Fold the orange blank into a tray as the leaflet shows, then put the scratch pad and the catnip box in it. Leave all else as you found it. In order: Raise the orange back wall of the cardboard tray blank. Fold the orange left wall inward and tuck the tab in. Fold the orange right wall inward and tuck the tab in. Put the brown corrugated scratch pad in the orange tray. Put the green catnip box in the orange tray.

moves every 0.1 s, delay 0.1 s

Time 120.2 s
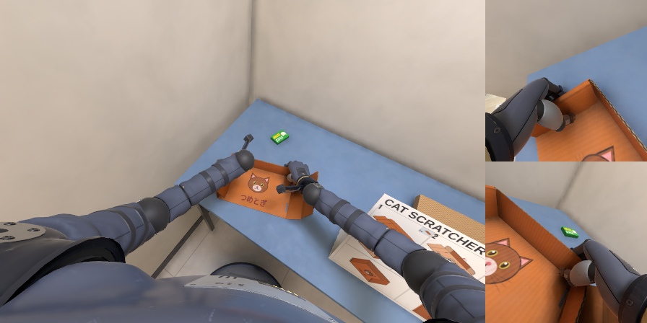C557 R545691354486595529500471596000t518543623i522557624m504551625r489547619l472553610e593618257 L484690355517598509593487467020t516472624i522437625m504437625r488438622l472439609e441625287 E512557

L497500501498499496500t503467486m501508497r500505499
L498500500499499496500
L498500500499500496500t503465485i499517494r501505498
L498500500499500497500
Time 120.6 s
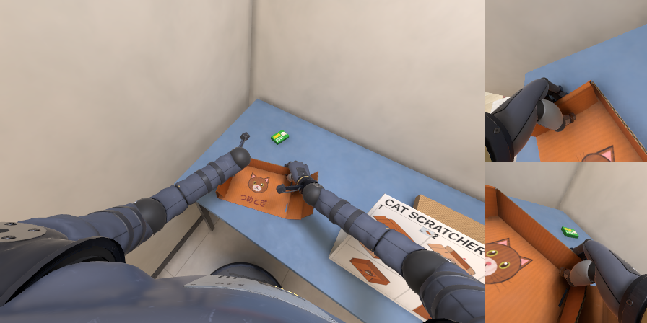C557 R545691354486595529500471596000t518543623i522557624m504551625r489547619l472553610e593618257 L483690355523597507592480467018t516472624i522438625m505438625r487439622l472439609e440625287 E512557

Lt503464484i498519493m500510497r501505498l500503500
Lt503466484i498520492m500510496
Lt503471487m500510497l500503500
Lt504471485i499520491m500510495r500504499l501502500
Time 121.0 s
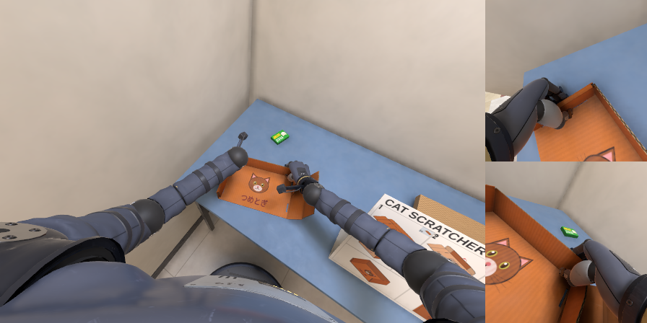C557 R545691354486595529500471596000t518543623i522557624m504551625r489547619l472553610e593618257 L483690355525597506592478467005t516461622i520442624m505441624r488442620l472441609e439625286 E512557

Lt504470484i499520491m500510496
Lt505467483i501521491m500511496l500502500
L500499500502500500500t505471486i504518494m500509497e497499502
L500499500508499503500t503478490i504514495m501507497r500502500
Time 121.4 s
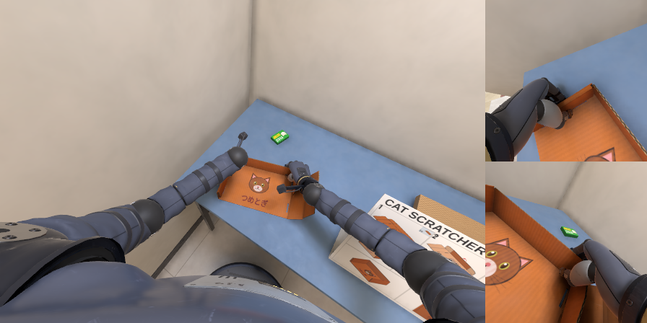C557 R545691354486595529500471596000t518543623i522557624m504551625r489548619l472553610e593618257 L483690355525597506592478467004t515462622i516443624m504443624r488443620l473443609e439625286 E512557

L500499499514498505500t502483493i503511496m501505497r500501500
L501499497517498505500t500486495i499508497m501504498
L501498497518498504500t500488496i499507498m500503499
L501498496519498502500t499490497
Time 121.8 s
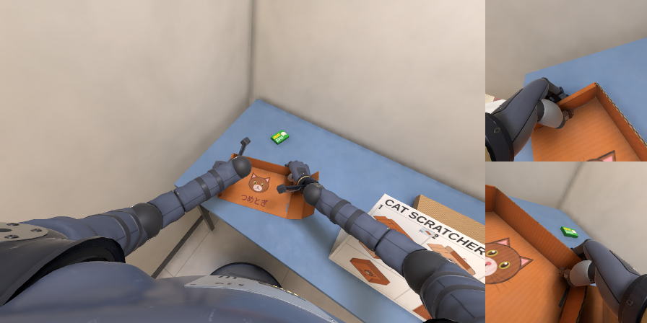C557 R545691354486595529500471596000t518543623i522557624m504551625r489547619l472553610e593618257 L483690355519595524594490466005t517463623i522443625m504443624r488444620l472444609e438626283 E512557

L501499496520499501500t499491497i499506497m500502499
R500500500 L500500496519500501500t499492497i500506497r500500501
L500501497519501502500t500491497i500507497m500503499l500502500e498503492
L501503498519501504500i500507498
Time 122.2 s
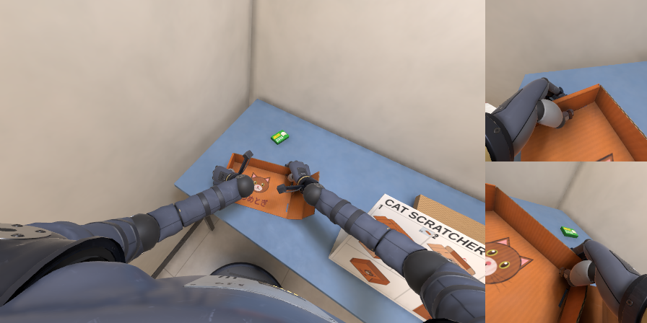C557 R545691354486595529500471596000t518543623i522557624m504551625r489547619l472553610e593618257 L483689355516586549594502466005t516464623i521443625m504443624r488444621l472444609e436629278 E512557

L502504498517501507500m500502500
L502508496513500511500i499505499r500501500
L503511496511499513500
L503511496512498514500
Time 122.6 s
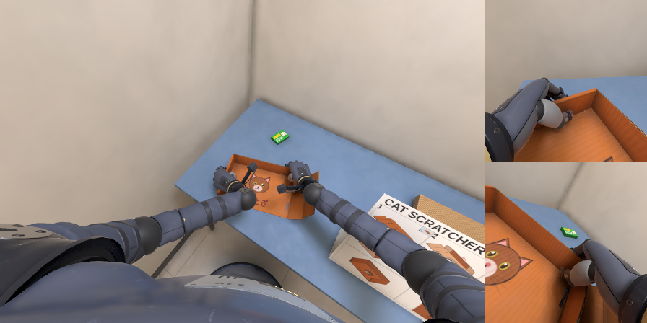C557 R545691355486595529500470595000t517543623i522557624m504551625r489548619l472553610e593618258 L483688356510577563592517465006t513466624i521444625m504445624r488443621l472446609e439629278 E512557

L502510497513498512500r500501500
hold
L501509498508495500500t501491498i500503499
L501504499504493498500t500498500i500501500
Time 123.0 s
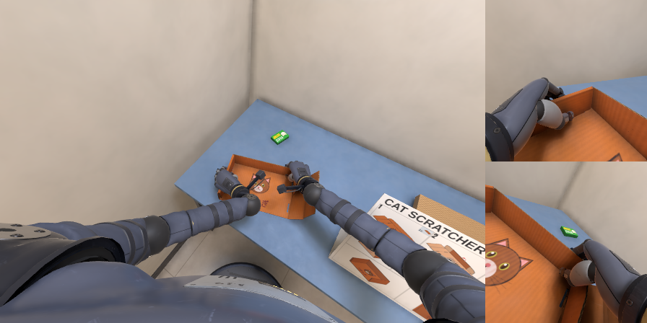C557 R546691355486595529500471596000t517543623i522557624m504551625r489548619l472553610e593618258 L483687355498574567585537462008t514468624i520444625m504446624r488445621l471446609e443629278 E512557

L501499499500492498500t500501500i500499500m500499500r500498500l500499500
L501497500497492497500t500503500i500498500m500497500r500496500l500497500
L500495501495493495500t500504499i500497499m500496500r500495500l500496500
L499494502493495494500t500506500i500494500m500493501r500492500l500494500e496498505
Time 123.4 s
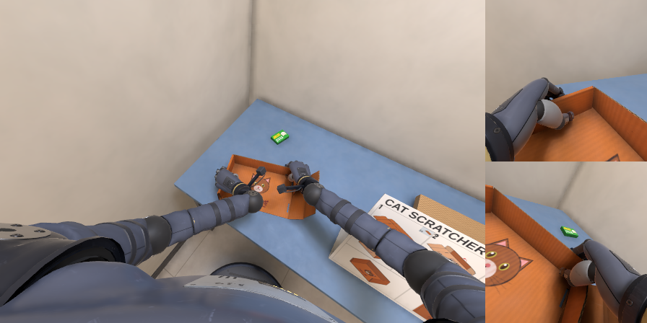C557 R545691354486595529500471596000t517543623i522557624m504551625r489548619l472553610e594618257 L483687354496577563587533465010t514468624i520442626m504445624r488444621l471446609e444629277 E512557

L498494502492497494500t500506500i500489499m500489501r500490500l501485500
L498491502491498495500t501504500i500491500r500491500
L499486502489498497500t501502500m500494501l500491500
L500480503486498497500t501501500m500496500r500497500l500496500
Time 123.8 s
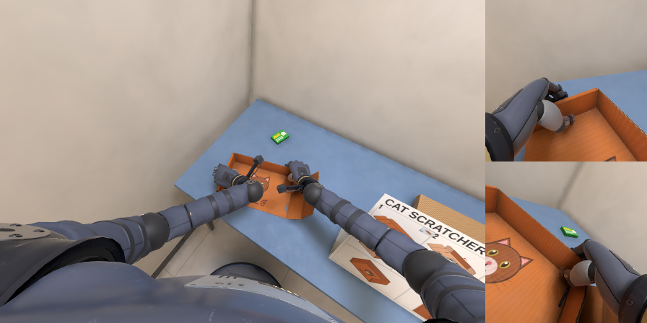C557 R545691354486595529500471596000t517543623i522557624m504551625r489547619l472553610e594618257 L483684355500585552592520467027t514475624i520432625m504434625r488433621l472432610e442628279 E512557

L500477503484498496500m500498500
Rt494531482i498480490m501486492r501495497 L499477503484498496500
L499479503485499496500l501499500
L499483503488500497500
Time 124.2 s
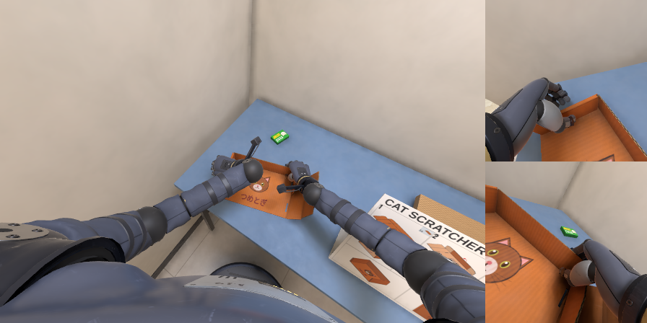C557 R545691354486595529501471596000t517543623i522557624m504551625r489547618l472553610e593618257 L483677355503594535594509467030t515476624i520431625m504431625r488430621l472428610e441627283 E512557

Rt494531482m500488493r500499499 L499489501492500498500
L500494500496500499500
hold
hold
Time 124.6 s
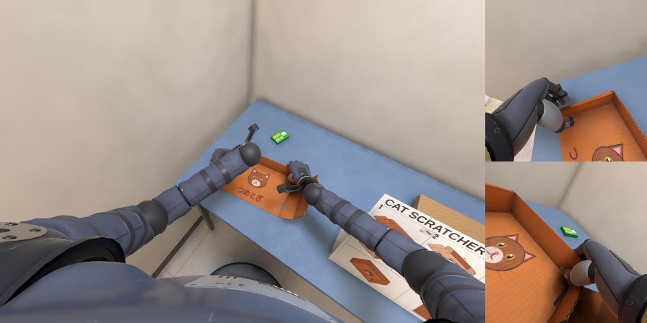C557 R545691354486595529501471596000t517544623i516557624m505550625r490545617l472553610e593618257 L483670355507598520594500466030t515476624i520431625m504431625r488430621l473427610e441625286 E512557

Rt498528485m500489494r500500499 L500501500499504500500t500502500i501497500m500497500r500497500l500498500
R500499500t496513494i502492497m500495497r500500499 L501501500499508499500t500503500e490498502
R500498500t499500500i500501500m499500500r500501500 L502500499498513499500
R500496500500500500500t499499500i499502500m499501500r500502501l500502500 L503499499498516499500i500499500
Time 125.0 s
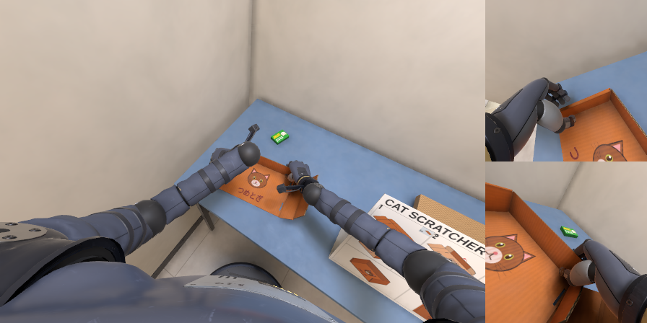C557 R545691354486595529501471596000t518543623i518557624m507551625r489546616l472553610e593618257 L483671355509598518592499461034t515477624i521428625m504429625r488428621l473426610e439625286 E512557

R500491500498501500500t499497500i499503500m500503500r500503501l500504500 L503500499498517499500
R500485500497502500500t499496500i499503500m500503500r500504501l500505500 L504500499498518499500
R500478501495503500500t498487501i499511501m500513500r500510502l500513500 L504500499498519499500
R500473501493505501500t498486501i501510501m500513501r499511502 L503500499498519500500
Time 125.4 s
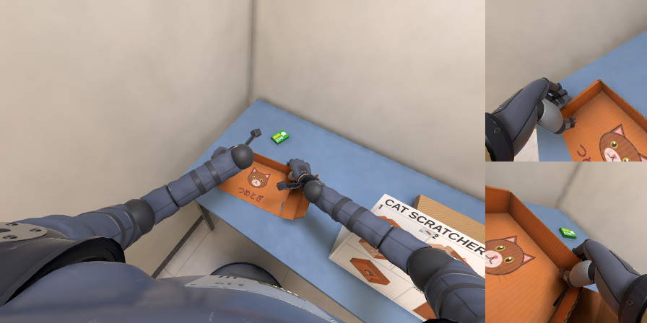C557 R545687354487595527502473596002t518540623i518560624m505554625r489549618l472556610e596616258 L485670355514598512579496439036t515479624i521427625m504428625r488427621l473425610e433624286 E512557

R500471501491506501500t498489501i501506501m499510500r499512503 L503500499498519500500
R500472501490507501500t499496500i502499500r499511502l501505500 L504500499498519500500e483493505
R501475502491508501500t499492500i501504500m499508500r499512502l501509500 L504500499499518500500e483493505
R504480502492509501500i502504500r499511501 L503500499499518500500
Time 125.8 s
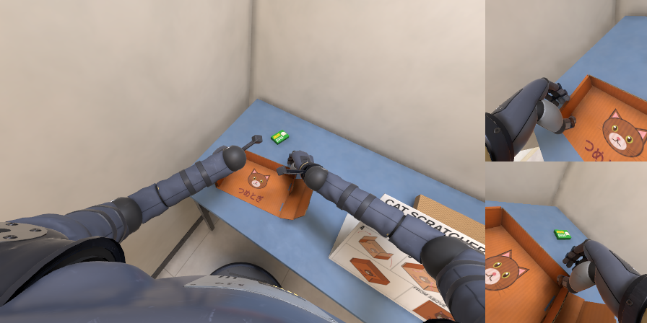C557 R545675354487598517511485598026t515527624i519569625m504566625r488563621l472568610e600610263 L487671354516599504559494419036t515479624i521427625m504428625r488427621l473425610e426622287 E512557

R508483502492510501500e503490510 L503500498499518500500
R513484502493510501500 L504499498499519500500
R517486503493511502500 L503500498499519500500
R519487504493511502500r500501500 L503500498500518500500
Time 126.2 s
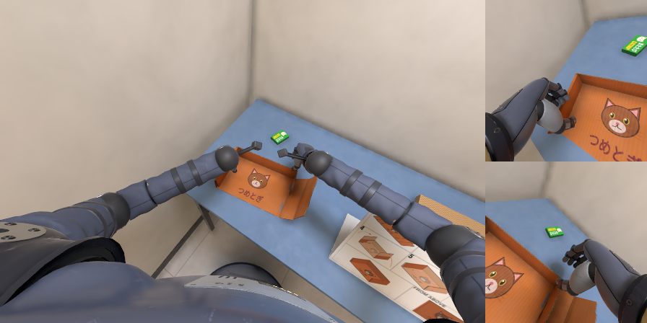C557 R548668355487599508524495597038t515521624i520573625m504573626r488573622l473576610e602606267 L488671353516599500538493408036t515479624i521427625m504428625r488427621l473425610e419619288 E512557

R520489504494511502500 L504500498500518500500
R522490503495511502500 L503500498500519500500
R523491503495511502500 L503501497500519500500
R522491503495511502500 L503502497500518500500e488490506
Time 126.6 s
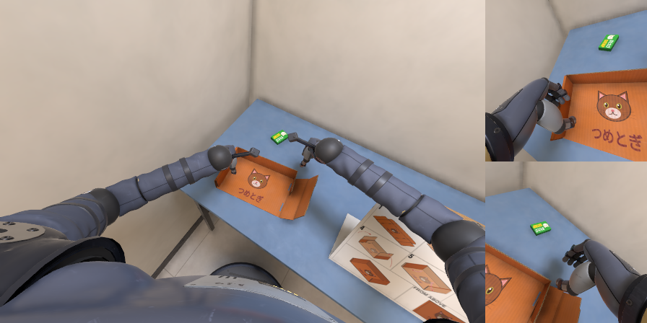C557 R557663356485599501541506591038t515520624i521573625m504573626r488574622l473576610e603604268 L490671352514599494507493401036t515479624i521427625m504428625r488427621l473425610e414616290 E512557

R522492502495511502500 L503502497501518500500
R523494502496511503500 L503503497501519499500
R522495501496512503500 L503504496501519499500
R520495500496512503500e504494502 L503504496502518499500
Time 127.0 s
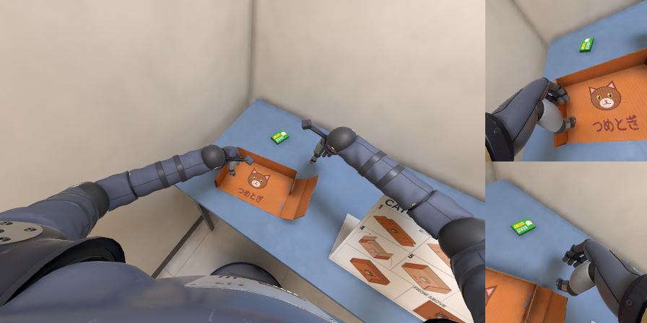C557 R567659357481598497555514582038t515520624i521573625m504573626r488574622l473576610e605602269 L491672350512599491479494402036t515479624i521427625m504428625r488427621l473425610e409612292 E512557

R518497500496511502500 L502506496502518499500
R516499498497511503500 L502507496501519499500
R514499497497512503500 L502508496501519499500
R515500497497512503500 L503510495502518498500
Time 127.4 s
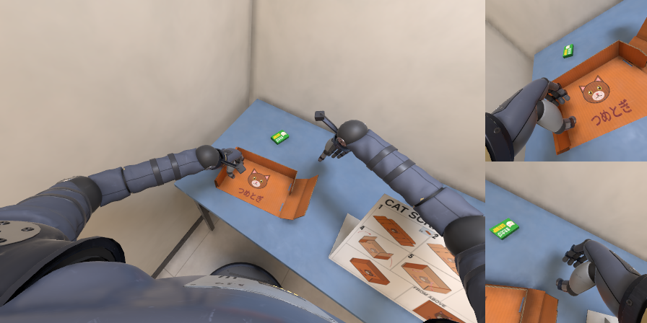C557 R574658357477597495566520572038t515520624i521573625m504573626r488574622l473576610e606600269 L492674349511599491456496410036t515479624i521427625m504428625r488427621l473425610e406609294 E512557

R514501497497511503500 L502514495502517498500
R513502496497512503500 L502519495501515499500
R513502497497512503500 L501524498501510499500
R513503497498512503500 L501528499
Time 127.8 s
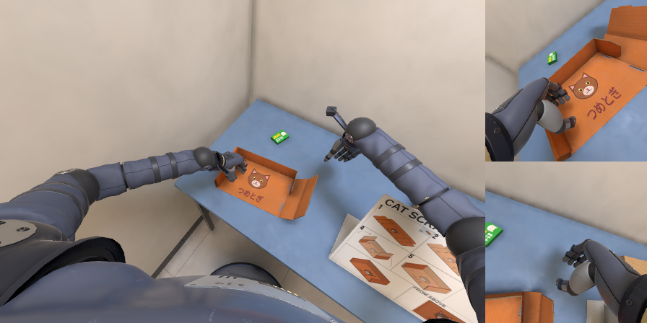C557 R580658356470595496578527556038t515520624i521573625m504573626r488574622l473576610e607600268 L493681347510599490432499426036t515479624i521427625m504428625r488427621l473425610e406606297 E512557

R512503497498512503500 L500528500
R512504496498512504500 L502523499500499500500
R511504497499511504500 L507514496500495500500
R511506497499511503500 L513509491499490501500e511517487
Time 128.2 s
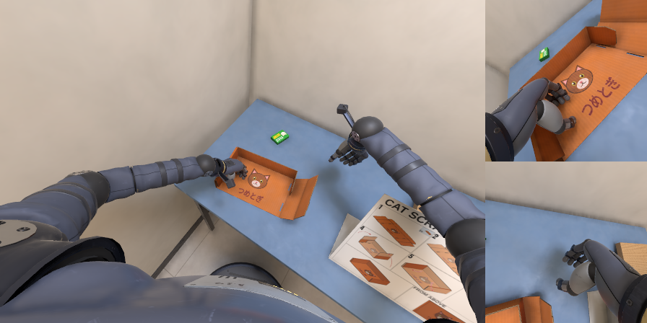C557 R585659354465594499585533541038t515520624i521573625m504573626r488574622l473576610e607601268 L494691347511599491430501429036t515480624i521427625m504430624r488427621l473425610e410609297 E512557

R511507498499512503500 L518509489499487500500t503497500i500501500
R511508499499512503500 L521508489499487500500t504492500i500503500m500499502
R511509499499512503500e500500500 L521508488499486500500t505488499i500505499m500500501
R509509498499512503500 L521508488499486500500t505488499i500505499
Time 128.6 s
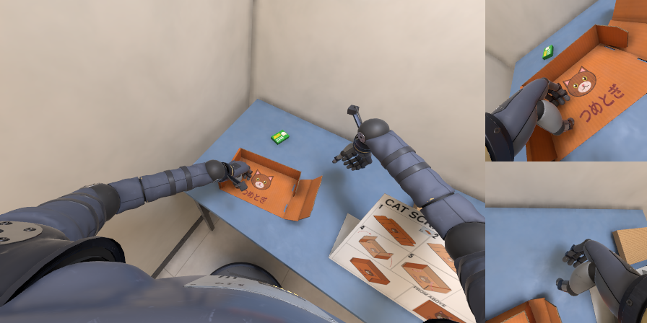C557 R590662354461592504589537525038t515520624i521573625m504573626r488574622l473576610e607602267 L500691345511599493442500418035t511480624i521428625m504430624r488427621l473425610e415616292 E512557

R508508498499510502500 L520508488499486500500t504493499i500502500
R506507498499508502500 L520508488499486499500t502500500i500499500
R505506499500507501500 L519507488498487499500t501504501i500498501m500496502
R504506500500506501500 L517507490498489500500t501505501i500498500
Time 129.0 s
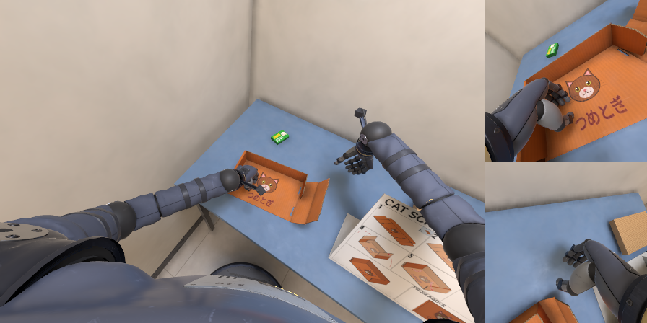C557 R593665353458590509591541511038t515520624i521573625m504573626r488574622l473576610e607603267 L509691342513599496460501408022t515469623i521432625m504433623r487427621l473425610e424624283 E512557

R503504501 L511507493498493500500t501505501i500498500
Lt501505501i500498500
Lt501505501m500496502
hold
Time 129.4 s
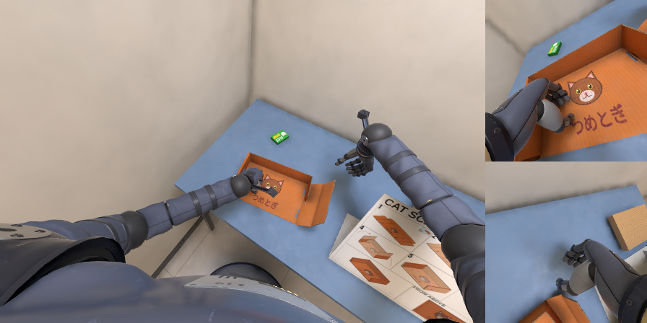C557 R594667353458590512591542506038t515520624i521573625m504573626r488574622l473576610e606603266 L513691340513599497470501405027t514472623i521430625m504432623r488427621l473425610e430627280 E512557

Lt501505501
Lm500496502
Li500499500
R500501502
hold
R500501501
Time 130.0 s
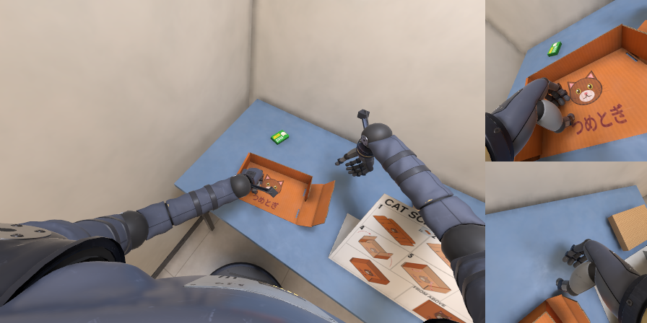C557 R594667353458590511591542506038t515520624i521573625m504573626r488574622l473576610e606603267 L513691340513599497470501405028t514473623i521428625m504432623r488427621l473425610e430627280 E512557

hold
hold
L499503497t501505501l500499500
L499497498r500500501l500500499
L499486503500500500500t500503501l500501500
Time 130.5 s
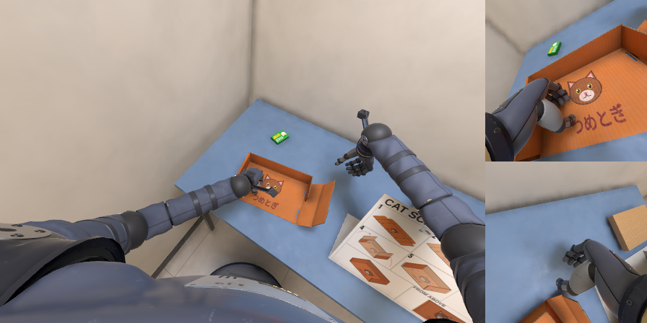C557 R594667353458590511591542506038t515520624i521573625m504573626r488574622l473576610e606603266 L513691340513599497470501405031t515475624i521428625m504431624r488427621l473425610e430627280 E512557

L500472509502502499500m500499501r500501500l500501500
L502463518504505498500i500501500e490489519
L502462527505508498500
L503473537507510497500
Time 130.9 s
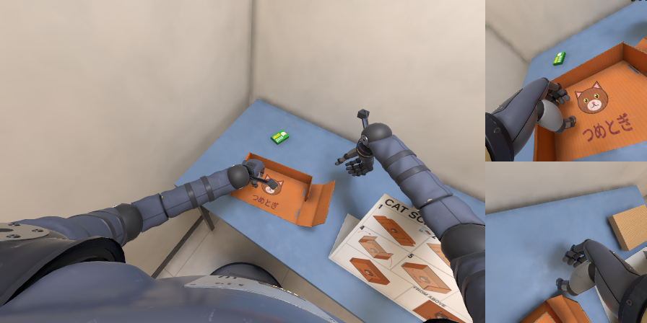C557 R594667353458590511591542506038t515520624i521573625m504573626r488574622l473576610e606603266 L514679345514599500465505407035t515478625i521428625m504428625r488428621l473426609e427625283 E512557

L504485544509512495500
L504493546509514494500
L503497544509513495500t500496500i500503500m500504500r500504500l500504500
L501508531506508496500t500494499i500502500m500502500
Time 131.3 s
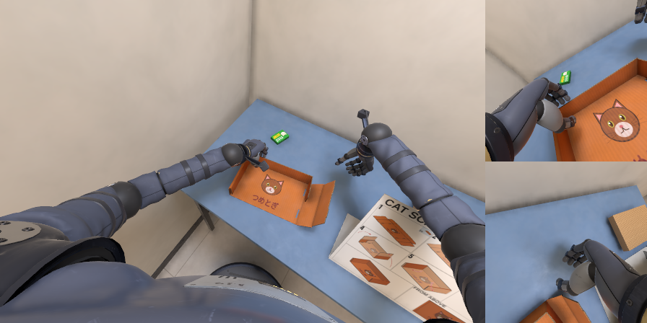C557 R594667353458590511591542506038t515520624i521573625m504573626r488574622l473576610e606603266 L515672363522597508449519416034t515478625i521429625m504428625r488428621l473426609e425618294 E512557

L500519516503504497500t501481495i499508498m500505498l500503500
L499529505t500496499i500501500m500501499
L500532500t501487497i500507499m500505499
L500529498t502482493i500510497m500507498
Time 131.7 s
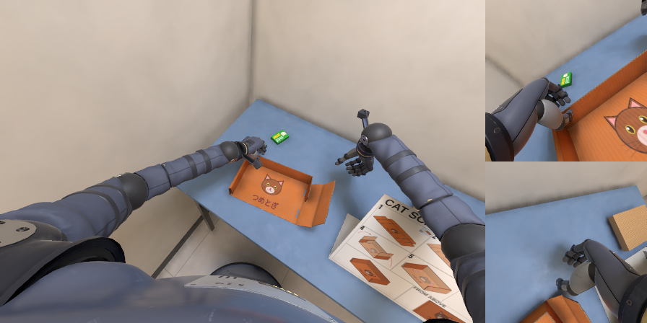C557 R594667352458590511591542506038t515520624i521573625m504573626r488574622l473576610e606603266 L516680370525596511445524420016t516465622i521435624m504433624r488432621l472430609e429615299 E512557

L499523499t502484495i500510498m500506499r500505500l500505500
L499514499t502480490i499512496m500508498r500507500l500507500
L499507498t502481490i499516494m501507498
L499504499t501484492i499518493
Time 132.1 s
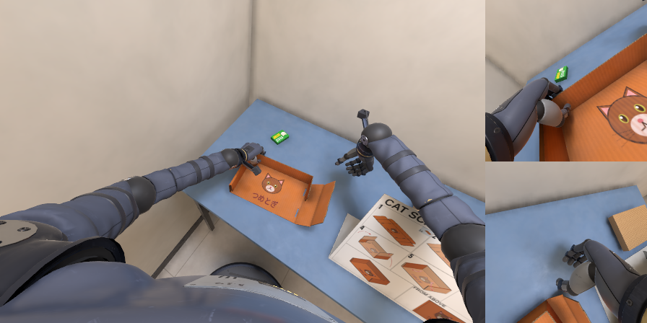C557 R594667353458590511591542506038t515520624i521573625m504573626r488574622l473576610e606603266 L516689370526596511445524420000t517451617i521439624m504440623r488437621l472435609e434617298 E512557

L499504499t501484492i500521492m500508498r500503500l500503500
L498504498i500522491m500509497r500503500l500503500
Lt501483491i499523491m500510497r500504500l500504500
L498505496t500481490i496523490r500503500l500503500
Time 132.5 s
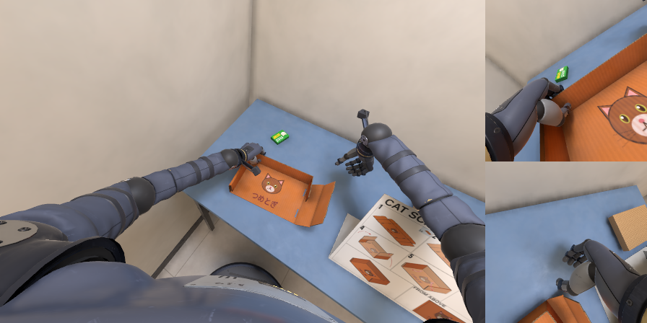C557 R594667353458590511591542506038t515520624i521573625m504573626r488574622l473576610e606603266 L515689370526596512445525420000t519451618i525440624m504442624r488441621l472439609e433617298 E512557

hold
L498506497r500506498
L498506497
Li493523489m501510495
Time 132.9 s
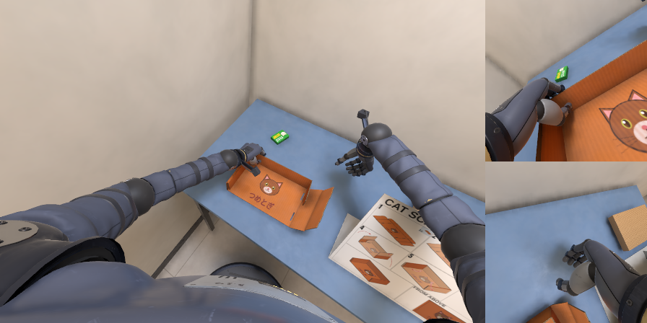C557 R594667353458590511591542506038t515520624i521573625m504573626r488574622l473576610e606603266 L515689370526596512445525420000t520451618i527440625m504442624r487442622l472441609e433618297 E512557

hold
Lt498481490r501507497
R500500501 L497506498499499501500l502503499
R501497506500499500500 L495506501499494501500
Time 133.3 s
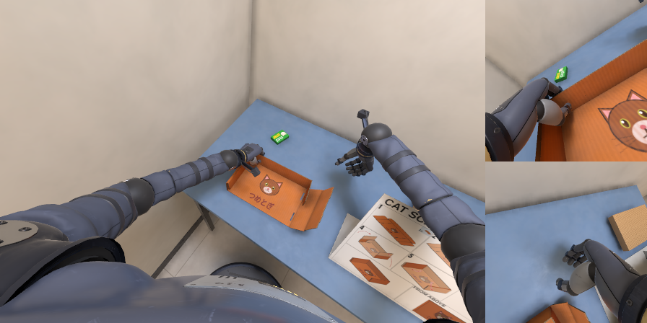C557 R594667353458590511591542506038t515520624i521573625m504573626r488574622l473576610e606603266 L515689369526596512445525421000t519451618i520440624m505442624r487442622l472441610e433618297 E512557

R503494511500498500500 L492506503499489501500
R504493516500498500500 L490506505499486501500t498482490m500511494
R505493520500497500500 L489506506499484502500e513514479
R505497520500497500500 L488506507499483502500
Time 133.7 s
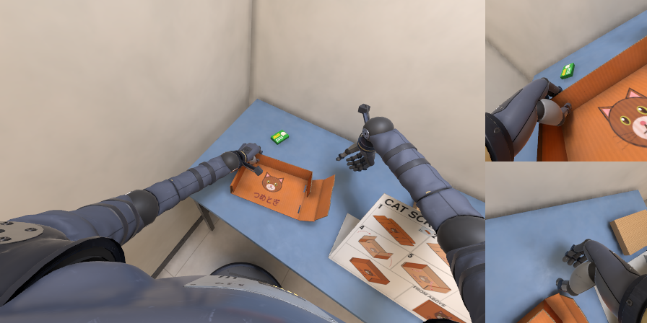C557 R596664358457590510590542508038t515520624i521573625m504573626r488574622l473576610e604602270 L513689371525596516457525413000t519451618i520440624m504442624r487444621l472443609e435622292 E512557

R503502516500497500500 L488506507499484501500
R502507509 L489506506499485501500t497483491r501505498l502500500
R500509503 L490506505500487502500
R500507501
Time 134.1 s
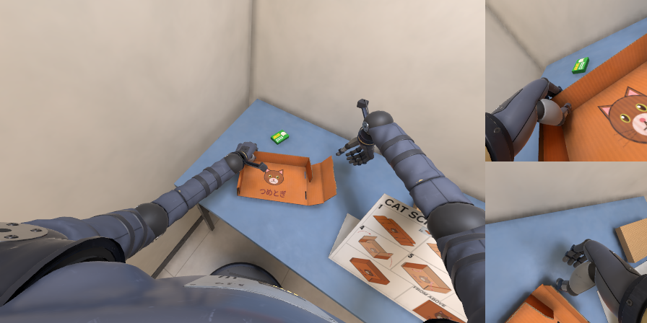C557 R597666363457590509590542511038t515520624i521573625m504573626r488574622l473576610e601600276 L510689374521596520476525406000t519451618i520440624m504442624r487444621l473443609e441626285 E512557

L495507500499497501500
hold
Lt496483491i500524488l499500500
L496506500499498502500
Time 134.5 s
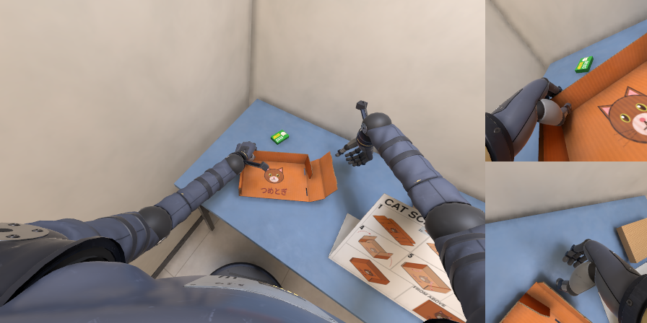C557 R597667363457590509590542511038t515520624i521573625m504573626r488574622l473576610e600600276 L509689374520596521479525405000t519451618i520440624m504442624r487444621l473443609e443627283 E512557

R501503503 L496506502500496501500
R502506505499501499500 L497505504502494501500t495483491r501504499l500501500
R502507506 L498505505503493501500
R502507507 L498505505503493500500
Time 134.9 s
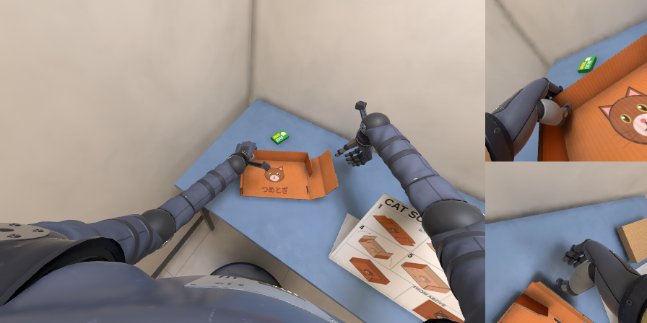C557 R597668364458590509590542510038t515520624i521573625m504573626r488574622l473576610e599600277 L509689376519595524484527405000t519451619i522440624m504443624r488444621l472443609e446628282 E512557

R502507506 L499504505503493500500t494483491r501503499l501499500
R502507505 L499504505502493500500
R502504504 L499504504501495501500
Lr500502499l500501500
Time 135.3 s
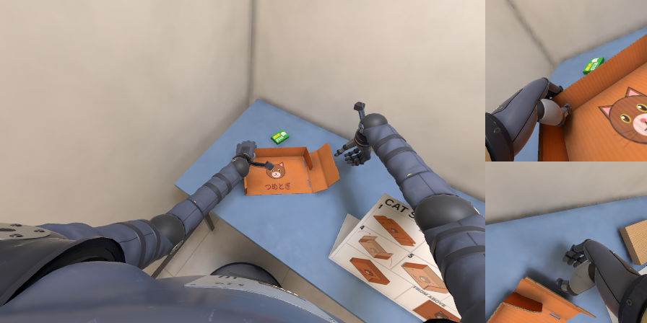C557 R598671366458590509590541510038t515520624i521573625m504573626r488574622l473576610e596599280 L509689377517594530493531405000t519451619i522441624m504443624r488444622l473442609e452629279 E512557

hold
R500501501
Lt493484491m501511494r500503499
R499501500500501500500
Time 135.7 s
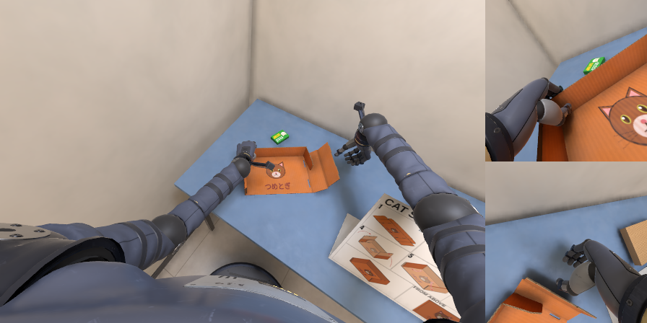C557 R599671366458590509591541510038t515520624i521573625m504573626r488574622l473576610e596599280 L509689378516594530493532405000t519451619i522441624m504443624r488444622l472443609e453629278 E512557

R496505499
R492508497500502500500m500499500r500499500
R483507497500501501500 Lt493484492i498524488r501502499l501500500
R475503498
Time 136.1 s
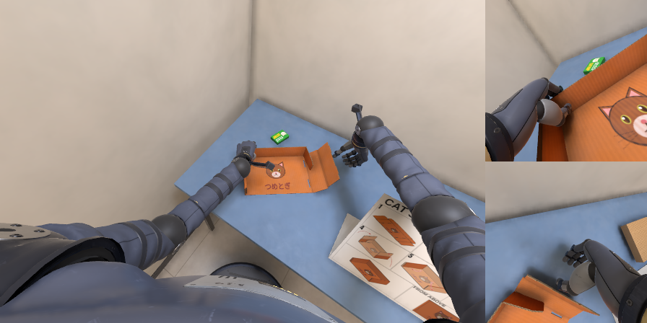C557 R597673366458590510591541509038t515520624i521573625m504573626r488574622l473576610e595601280 L509689378516594530493532405000t519451619i522441624m505443624r488444622l472443609e453629278 E512557

R470500500500500502500
R468499500500500503500m500501500r500501500e495503501
R465499500499500505500 Lr500504498l502501499
R464499500499500506500i500501500l500501500
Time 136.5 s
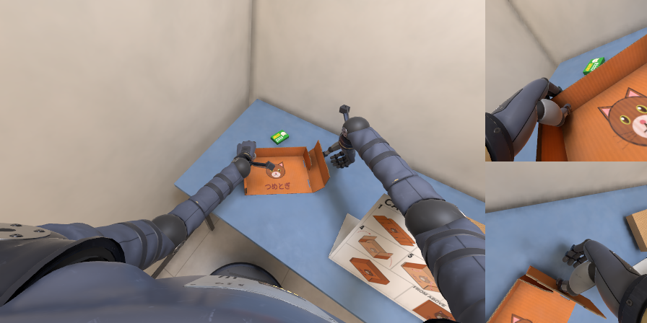C557 R583673365455589510589544509038t515520624i521573625m504573626r488574622l473576610e593603279 L510689378516594530493532405000t517452619i519441624m505443624r488444622l473442609e453629278 E512557

R465502499499500506500t501499501m500501500
R469506499t501496501i500503500m500503500r500502500l500503500
R474512500500500495500t500495501 Ll500500499
R479518500501500487500t500494500r500502500
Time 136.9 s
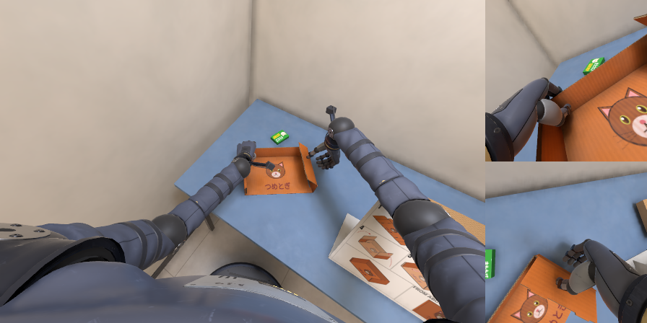C557 R570673364449586509586550508038t516522624i521574625m504574626r488575622l473577610e589605279 L510689378516594530493532405000t517452619i519441624m505443624r488445621l474442609e453629279 E512557

R484520500501500483500t500494500
R490520500501500483500t500497500i500498500m500498500r500499500l500499500 Ll500499501
R495520500502500484500
R498520500502500485500i500496500m500496500r500496500l500498500
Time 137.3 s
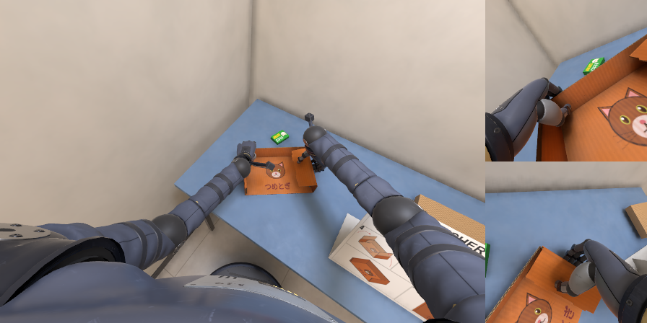C557 R564681364468594511595531509046t515515624i521576625m504576626r487576622l473579610e580608282 L510689378517594530493532405000t517452619i519441624m505443624r488445621l473441608e453629279 E512557

R500517500501500487500t500509499m500498499r500494500l500494500 Li501524488l499501500
R501513501500500488500
R501512501500500489500
R502511500501500489500t500506499i500497499m500498500l500497500 Li501525487m500511493r500503499l500502500
